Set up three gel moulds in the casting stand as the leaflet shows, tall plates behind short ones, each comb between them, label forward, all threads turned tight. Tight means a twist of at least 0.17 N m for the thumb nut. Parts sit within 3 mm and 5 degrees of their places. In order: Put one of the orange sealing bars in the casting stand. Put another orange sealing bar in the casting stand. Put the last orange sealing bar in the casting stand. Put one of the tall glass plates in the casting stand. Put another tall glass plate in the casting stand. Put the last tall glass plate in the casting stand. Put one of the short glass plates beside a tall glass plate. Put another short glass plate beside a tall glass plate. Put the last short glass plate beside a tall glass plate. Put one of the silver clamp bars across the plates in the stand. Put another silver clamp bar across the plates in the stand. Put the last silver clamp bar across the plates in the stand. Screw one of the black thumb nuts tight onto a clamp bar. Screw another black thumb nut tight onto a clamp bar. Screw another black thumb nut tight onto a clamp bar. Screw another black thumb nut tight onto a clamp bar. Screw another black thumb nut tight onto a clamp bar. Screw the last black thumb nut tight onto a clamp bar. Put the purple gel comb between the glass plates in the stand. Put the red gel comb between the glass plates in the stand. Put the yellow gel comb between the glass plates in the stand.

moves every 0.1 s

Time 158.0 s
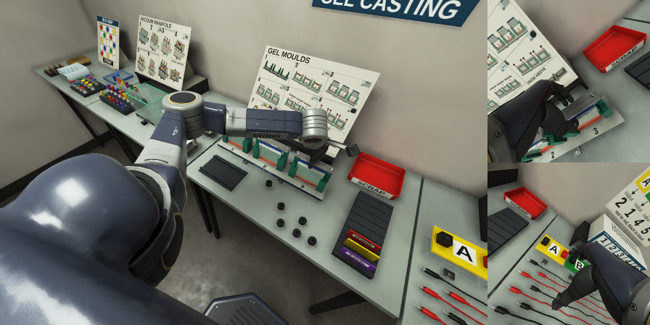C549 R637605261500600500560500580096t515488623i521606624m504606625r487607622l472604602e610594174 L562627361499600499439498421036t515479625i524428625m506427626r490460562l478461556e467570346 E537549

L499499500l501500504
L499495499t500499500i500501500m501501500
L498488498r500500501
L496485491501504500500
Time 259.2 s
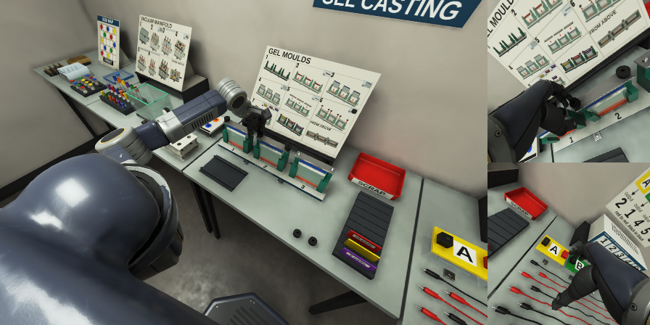C549 R638605260500600500560500580096t515488623i521606624m504606625r487607622l472604602e611594173 L514623392501600501442501419034t514475624i523422626m506431625r490460566l478460559e431585331 E537549

L532501480
L532500501i500510498e525494515
L510499520i500503499m500506498e517492511
L483499527i500500501m500501499e501496502
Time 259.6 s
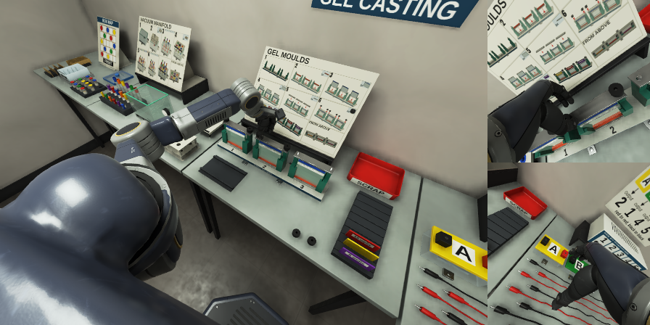C549 R637606261500600500560500580096t515488623i521606624m504606625r487607622l472604602e609595174 L521624395500600500441500419030t517477624i524432625m506431625r490460566l478460559e437584337 E537549

L469499515i500499501e486501493
L467499495e476504486
L487501478t494494499
L516501471t499498500m500500501
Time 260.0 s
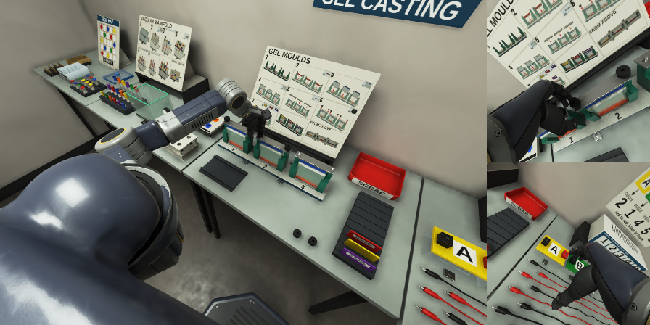C549 R638605261500600500560500580096t515488623i521606624m504606625r487607622l472604602e611595173 L514623392501600501442501419034t514476624i523423627m506431625r490460566l478460559e431585331 E537549

L532500480
L532500501i500510498
L511499520i500503499m501506498e517493511
L483499527i500499500m500501499e499494502
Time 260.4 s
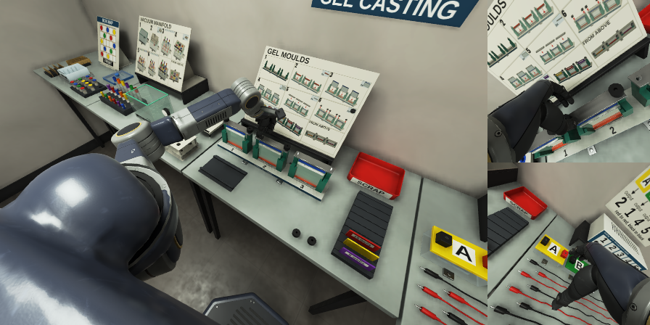C549 R637606261500600500560500580096t515488623i521606624m504606625r487607622l472604602e609594174 L521623395500600500441500419030t517476625i524432625m507431625r490460566l478460559e437584337 E537549

L468499515
L466500495i500499500
L484500480
L516501471
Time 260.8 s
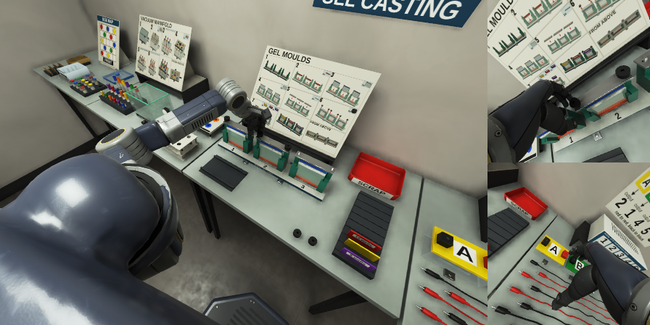C549 R638605260500600500560500580096t515488623i521606624m504606625r487607622l472604602e611594173 L514623392500600501442501419034t515476625i523422626m506431625r490460566l478460559e431586331 E537549

L532501481e517497510
L533500500i500511499
L512498519i500504500m501506499
L484498527i500501500m500501500
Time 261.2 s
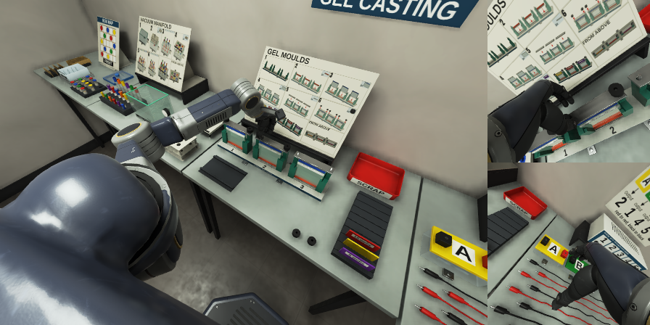C549 R637606261500600500560500580096t515488623i521606624m504606625r487607622l472604602e609595174 L521624395500600500441500419030t517477625i524432625m506431625r490460566l478460559e437585337 E537549

L472499518i500499500
L475500503
L489500493i500499500e490500495
L505501487t497497499
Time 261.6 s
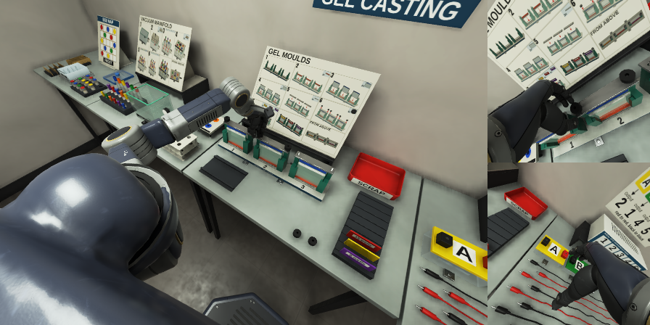C549 R638605261500600500560500580096t515488623i521606624m504606625r487607622l472604602e610595173 L516624395500600500441501419030t515476625i524431625m506431625r490460566l478460559e434585333 E537549

L509500490t499499500
L506500494
Lt501501500
hold
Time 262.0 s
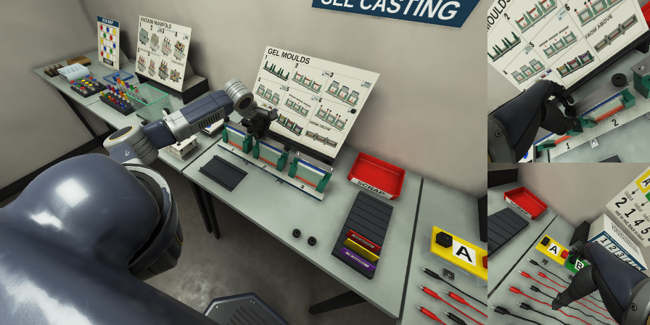C549 R637605261500600500560500580096t515488623i521606624m504606625r487607622l472604602e610595174 L517624393500600500441500419030t515476624i524431625m506431625r490460566l478460559e434585334 E537549

hold
L499499500
hold
hold
L499498500
